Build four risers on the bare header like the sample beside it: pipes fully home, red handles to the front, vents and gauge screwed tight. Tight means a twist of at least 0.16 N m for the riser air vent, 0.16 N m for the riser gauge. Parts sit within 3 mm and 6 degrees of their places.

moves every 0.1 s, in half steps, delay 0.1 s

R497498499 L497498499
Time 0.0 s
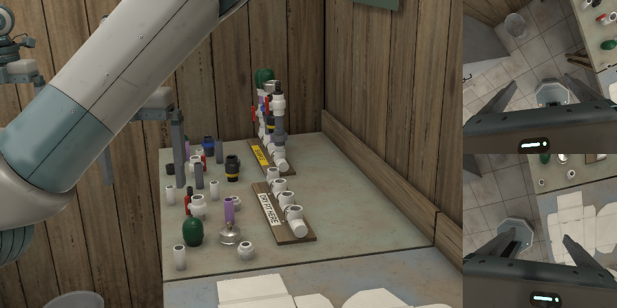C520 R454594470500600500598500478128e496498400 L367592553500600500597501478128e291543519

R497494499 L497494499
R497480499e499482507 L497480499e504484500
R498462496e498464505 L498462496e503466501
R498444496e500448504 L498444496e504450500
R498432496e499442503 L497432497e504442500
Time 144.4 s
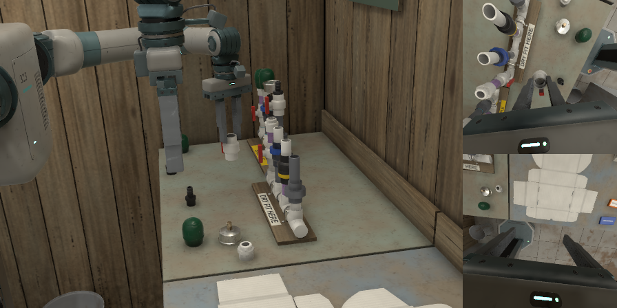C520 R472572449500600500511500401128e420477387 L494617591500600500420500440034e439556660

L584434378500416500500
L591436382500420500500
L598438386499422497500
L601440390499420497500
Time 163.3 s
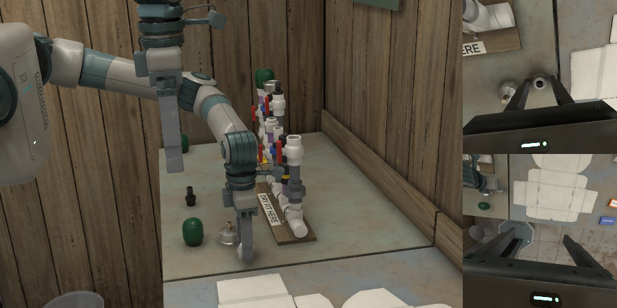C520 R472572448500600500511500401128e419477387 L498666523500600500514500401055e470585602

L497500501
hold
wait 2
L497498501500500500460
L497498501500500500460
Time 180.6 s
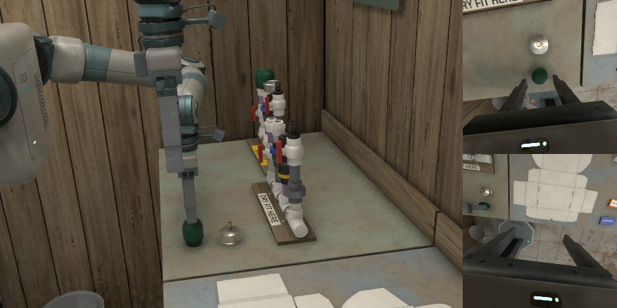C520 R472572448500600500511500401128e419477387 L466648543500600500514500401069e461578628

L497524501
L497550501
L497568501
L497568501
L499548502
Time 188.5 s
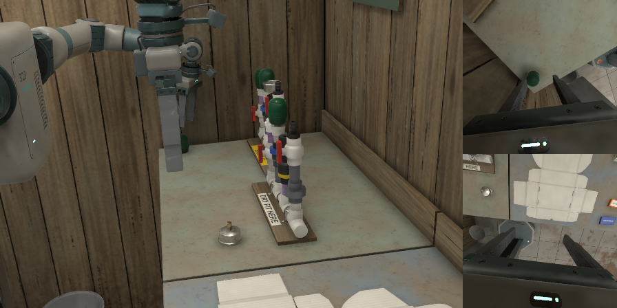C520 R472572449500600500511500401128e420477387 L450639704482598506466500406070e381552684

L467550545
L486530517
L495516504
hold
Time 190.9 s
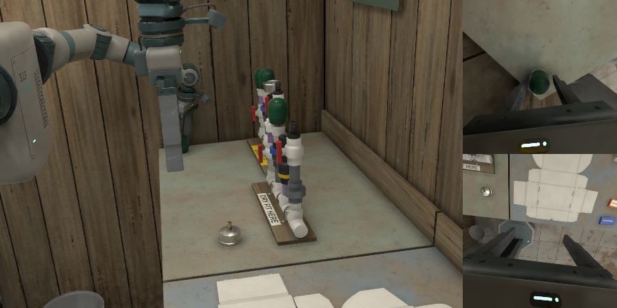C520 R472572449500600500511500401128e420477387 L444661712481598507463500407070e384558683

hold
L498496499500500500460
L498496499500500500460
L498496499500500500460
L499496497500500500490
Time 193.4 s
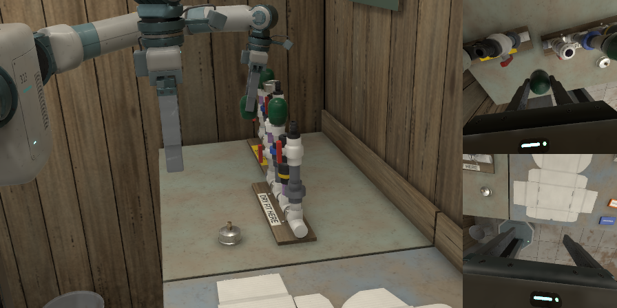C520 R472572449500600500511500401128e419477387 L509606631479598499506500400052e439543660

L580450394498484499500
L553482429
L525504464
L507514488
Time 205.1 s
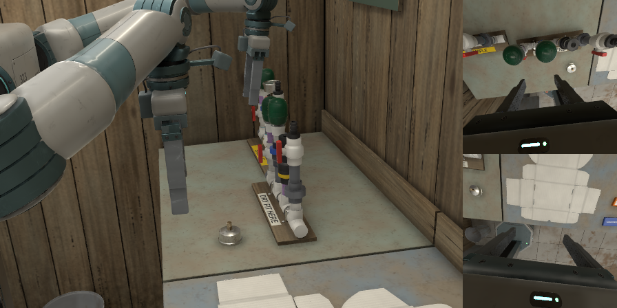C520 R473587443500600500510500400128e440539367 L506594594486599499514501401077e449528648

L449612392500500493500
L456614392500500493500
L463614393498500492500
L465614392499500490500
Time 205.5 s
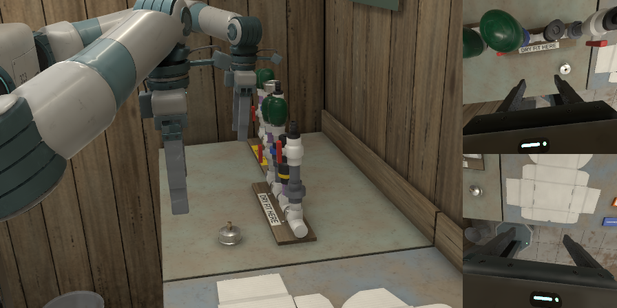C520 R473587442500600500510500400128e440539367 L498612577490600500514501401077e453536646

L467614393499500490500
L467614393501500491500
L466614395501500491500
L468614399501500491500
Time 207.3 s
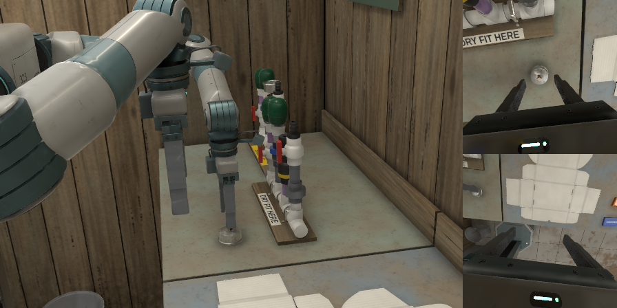C520 R473587442500600500510500400128e440539367 L489653544500600500514500401077e468562623

L499572502e498542487
L496550502
L498526503
hold
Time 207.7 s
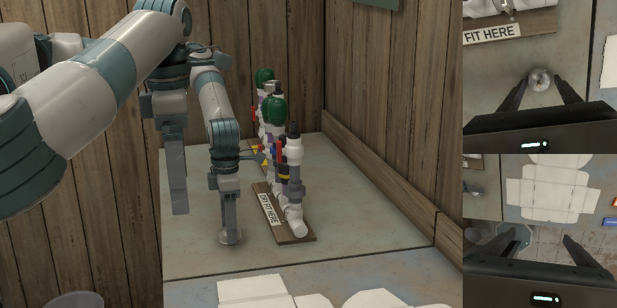C520 R473587442500600500510500400128e440539367 L489665544499600500514500401077e467569621

hold
hold
R505504531525514512460 L497498501501500498460
R512508563552528526460 L497492501501500498460
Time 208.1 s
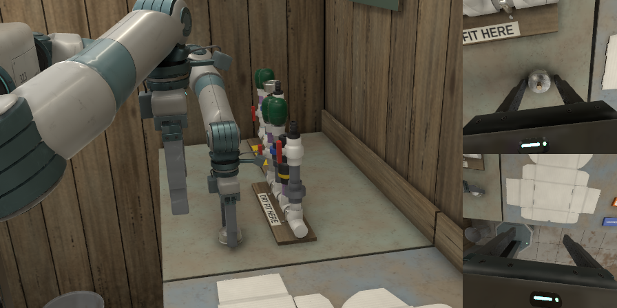C520 R473587443500600501510501400128e440539367 L489666544500600500514500401077e467569621

R518512596581542544460e470540480 L498460496500500500460
R524510615597550556500 L498418487497500498490
R532504625603552569500 L501376466479500492490
R536498625605550579463 L501348443462502485490e482442552
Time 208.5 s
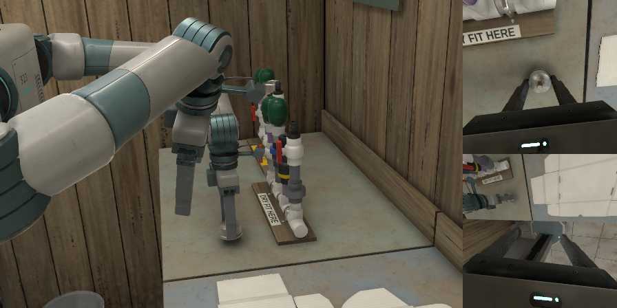C520 R476589458480587545482542411099e436545364 L489658542501600499514499401060e468567621

R540494622603544590500 L502336425447504481500e471446566
R542492619602536596500 L502330416441504478500
R546492612599526601500 L501330410440504477500
R548490604598514603500 L502326409440502477500
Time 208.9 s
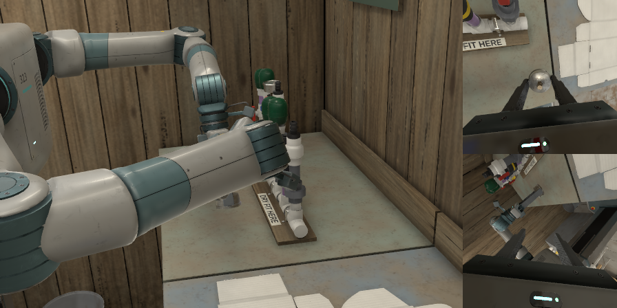C520 R482588478464532587437561452077e438558366 L490632530511595472511470405060e464557631

R550490598596502602500 L501326406440502477500e477488535
R547490587592492597500 L500326408440504477500e482488527
R536494565573490574500 L500326412440504477500
R523496544550492550500 L498336420444504477500
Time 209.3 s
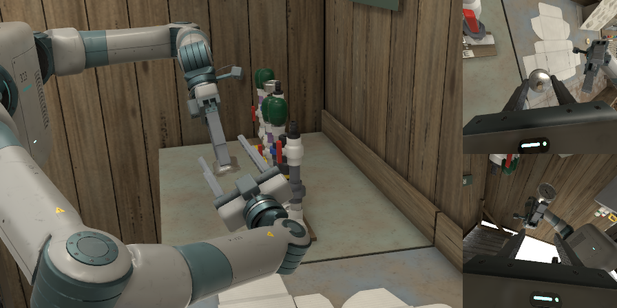C520 R490587493465463586408534478077e450583380 L490604515522578442504440420060e460554637

R512494523529496526500 L497368438455502481500
R503496511515496513500 L496412459470502487500
R500496504508498507500 L497452477483500493500
L500474488490500497500
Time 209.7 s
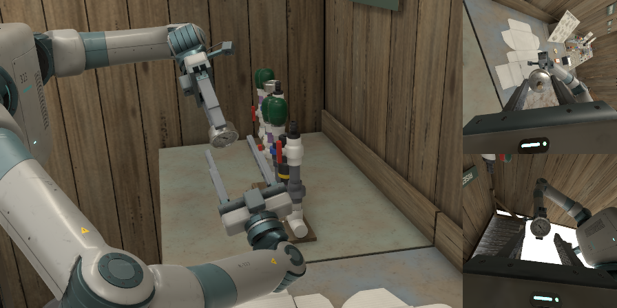C520 R493587497471444577405522479077e453597390 L490584504528560425496423437060e459555638

hold
hold
hold
hold
B501504501
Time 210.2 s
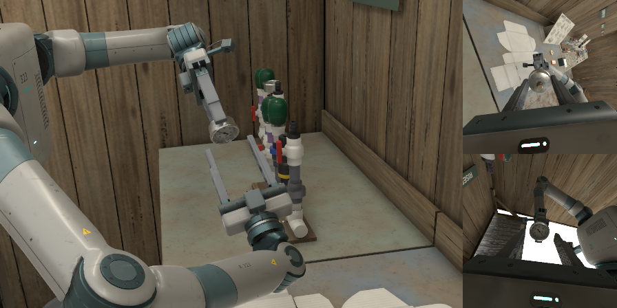C520 R493587497471443577404521479077e453597391 L491582503529558423495421439060e459555638

B503516503
B506531505
B508545507
B509551508
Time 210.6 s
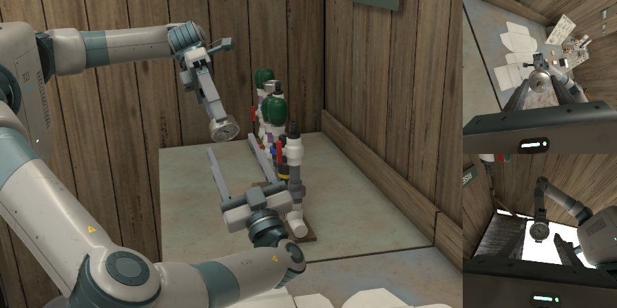C520 R494587503471442576405521479077e454597398 L491582509529558424496422438060e459555646

B509550508
B508542507
B505528505
B502511502
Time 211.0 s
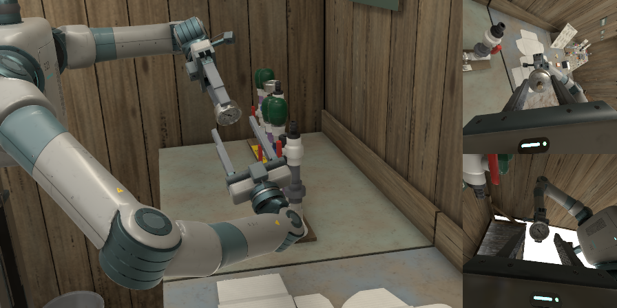C520 R495587531469443576405521476077e459597422 L493582537531557424497421439060e457555669

hold
hold
hold
hold
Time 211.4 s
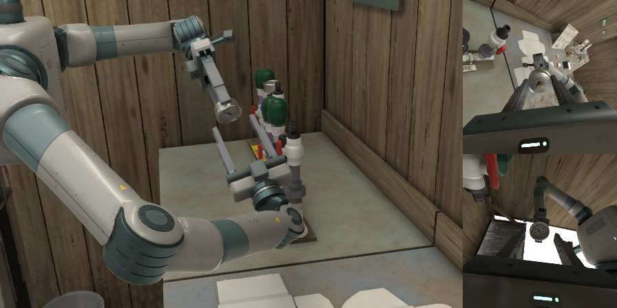C520 R495587531468443576405521476077e459597424 L493582538531558425497421438060e457555672

hold
hold
hold
hold
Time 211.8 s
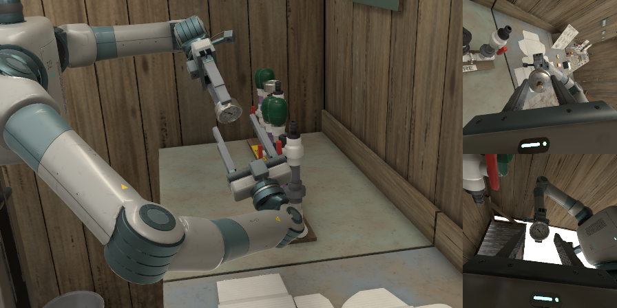C520 R496587533468443576405521476077e459597425 L493582539531557424497421439060e457555672

hold
hold
hold
R492490514
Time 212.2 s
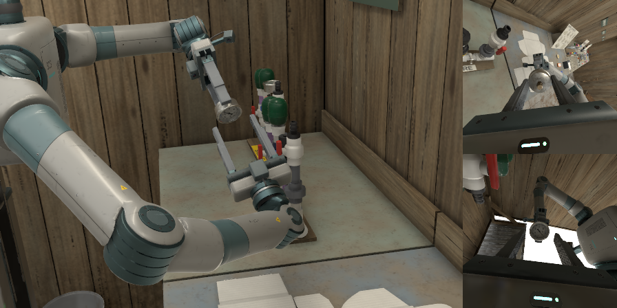C520 R495587532468443576405521476077e459597425 L493582538531558425497421439060e457555672

R488480523
R484474533
R483472534
R485472535
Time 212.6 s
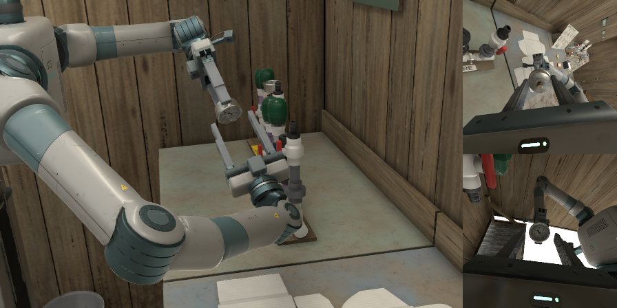C520 R494585535468443576405521476077e460597425 L493582539531558425497421439060e457555672

R484474533
R490480524
hold
hold
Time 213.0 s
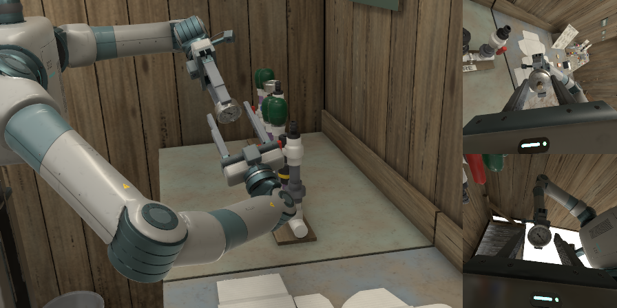C520 R492581540468443576405521476077e460597426 L493582539531558424497421439060e457555672

hold
hold
R497498501500500500460
R497498501500500500460
R497498501500500500460
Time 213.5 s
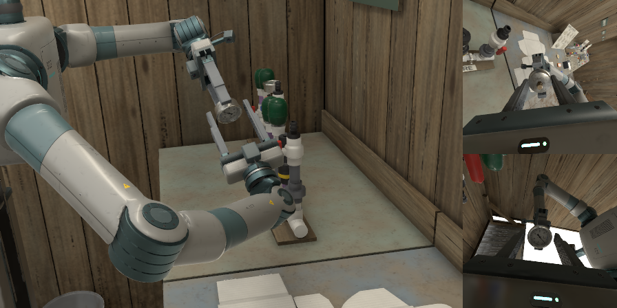C520 R492580541468443576405521476076e461597426 L493582539531558425497421439060e457555672

R497498501500500500490
R497498501500500500490
R497498501500500500490
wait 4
L497498501500500500512
hold
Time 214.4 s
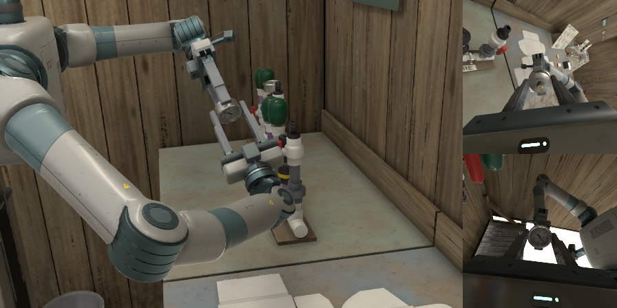C520 R492580541468443576405521476060e461597426 L493582539531558424497421439062e457555672

hold
hold
R502506489
R510522469e498500499
R518538448e496500495
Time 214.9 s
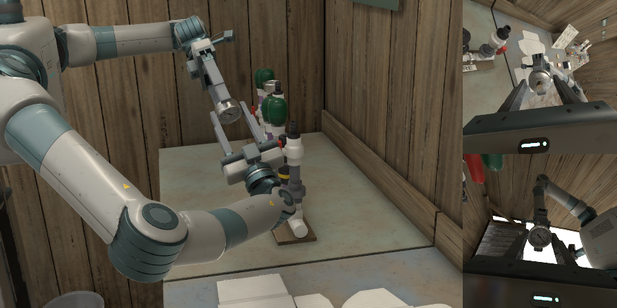C520 R493581540468443576405521476060e460597426 L493582539531558425498421439072e457555672

R523546437
R525540457492506486500 L493490512
R525522497478514460500 L483474534
R528506541462522429500 L475458555
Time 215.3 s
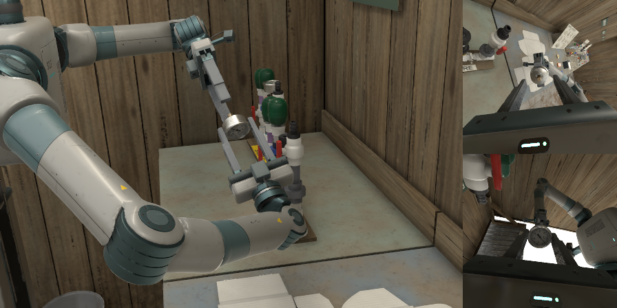C520 R497588531468445577406524477060e459597425 L493581539531558425498421439072e457555673

R534498573447524403500e552398497 L469448568
R540496584442520386500e564376507 L482470567506496487500
R545496582440510377500e570362520 L504510557516488467500
R548496575442498378500e573360538 L528554550531480446500e497544501
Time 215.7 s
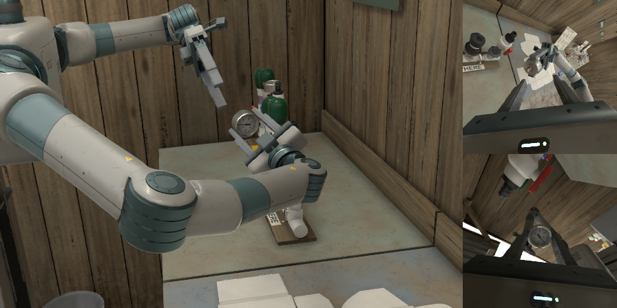C520 R502589542460490591427564475060e466584424 L489575550534558426495422437072e450551681

R547494567443488387500e574360558 L545578549542472432500e518604471
R549494561445478395500e570362572 L554586553549468425500e523662444
R547492557446468402500e569362593 L558586558558462423500e526690417
R546492555443460406500e565360614 L559584560564458424500e525668407
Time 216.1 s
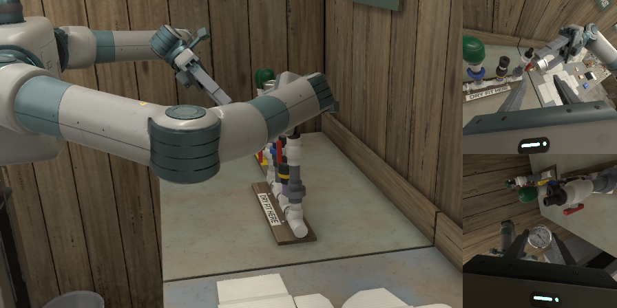C520 R510589553464544582480582447060e478561432 L497588558564555446480444419072e451563679

R547490553438448407500e561356640 L559578560568456429500
R549488550432436408500e553354668 L561572557574452435500
R549488542424426415500e540356693 L567566547562458449500
R545492530417418422500 L579564533541472469500
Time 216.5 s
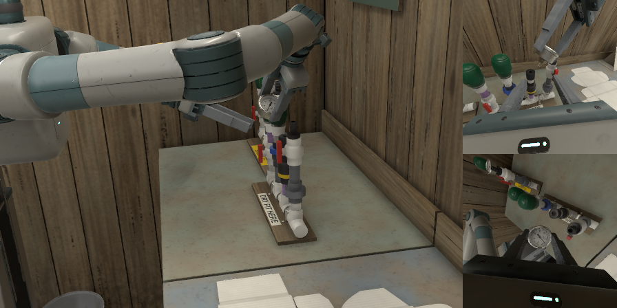C520 R518588562477584550539555426060e488538452 L508602567592537484488486402072e455586664

R541510528422424440500 L591560521
R539538539438440459500 L601554512e497506501
R533558542460462477500 L594544504e502496501
R521560530 L575530500e504494498
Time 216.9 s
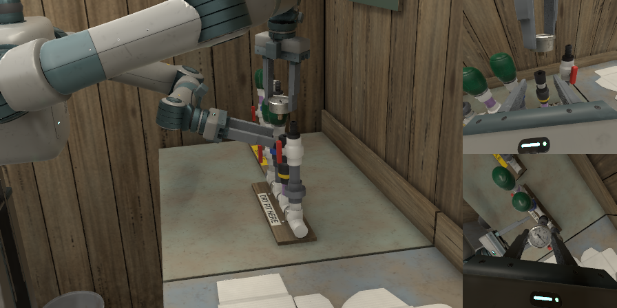C520 R526590568497600506578506437060e491521484 L523611571596529496496500400072e457591658

R509546513493492496500 L550518496
R500528500 L528508494
R495512497
L504498498
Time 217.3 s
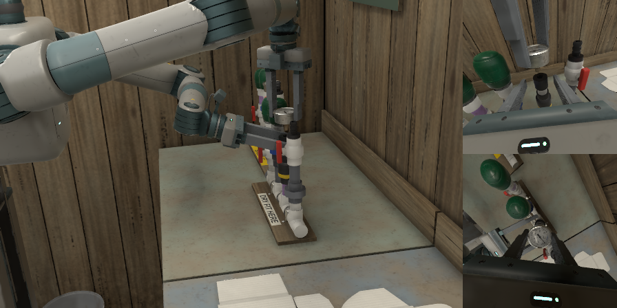C520 R528598571500600500581500442060e492524494 L531615571596529496496500400072e458590657

R496502500 L500498500
hold
hold
hold
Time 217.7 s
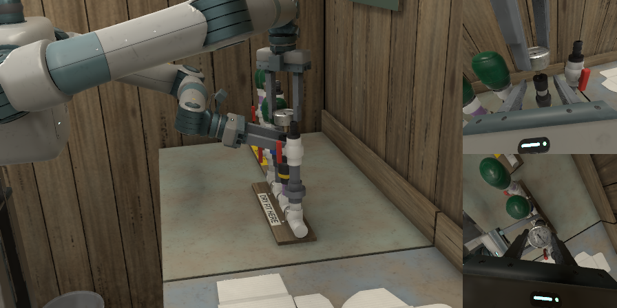C520 R528598571500600500581500442060e492524493 L532615571596529496496500400072e458590657

hold
hold
R497496498
R498496496 L498498496
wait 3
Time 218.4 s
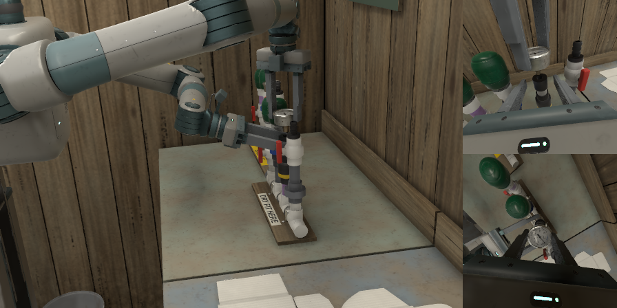C520 R528598571500600500581500442060e492524493 L532615570596529496496500400072e458590657

hold
R495504497 L498498499501500498460
R496512495 L498498499501500498460
R496520495 L498498499500500500460
R498524496 L498498499500500500466
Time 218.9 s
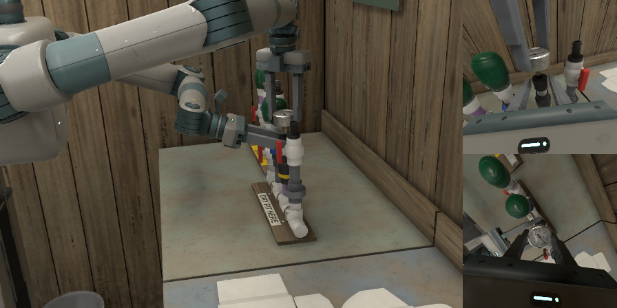C520 R528599570500600500581500442060e492525493 L532615570596529496496500400035e458590657

R498518499
hold
R497506498498500499500
hold
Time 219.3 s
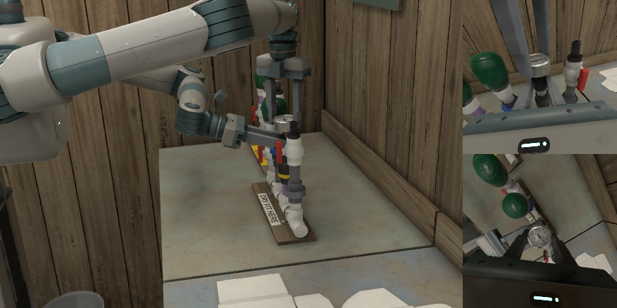C520 R528602570500600500581500442060e493526493 L532615570596529496496500400034e458590657

hold
hold
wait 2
R497502498500548500500
R497502498500594500500e497490508
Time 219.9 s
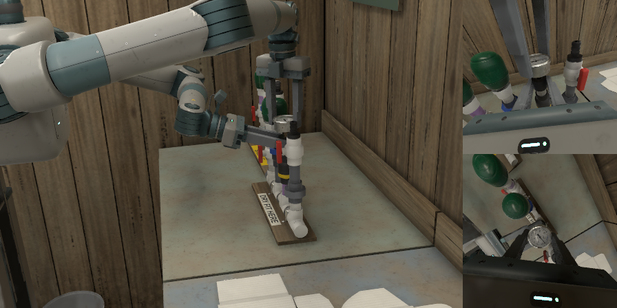C520 R528602570500600500581500442060e493526493 L532615570596529496496500400034e458591657

R497502498500630500500
R497502498500642500500
R498502496500648500500e494478513
R498502496500650500500
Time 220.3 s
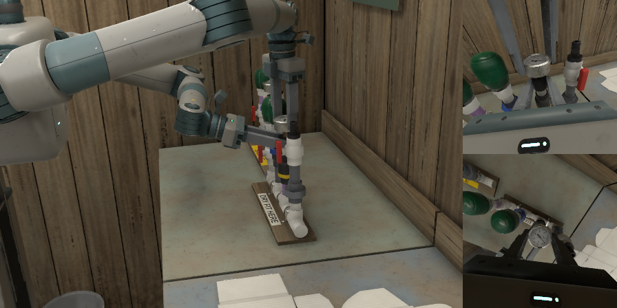C520 R528602570501600500534500406060e492524493 L532615570596528496496500400034e458590657

R498502496500652500500
R498502496499652502500e492478516
R498502496500654500500
R498502496500656500500
